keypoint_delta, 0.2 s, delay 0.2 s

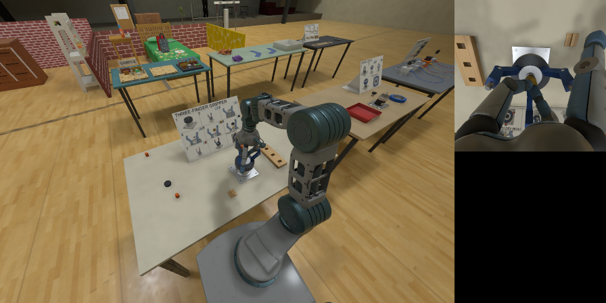R 94 566 525, 0 100 0, -98 0 22, 0, tips 0 -7 158, 121 0 141, 0 9 158, -120 0 141. Base. Head -24 47. Camera 721, 0 73 69, 100 0 0

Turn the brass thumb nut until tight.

R500505500486500485510500514t500502499i500500499m500496499r500500499 B500500500
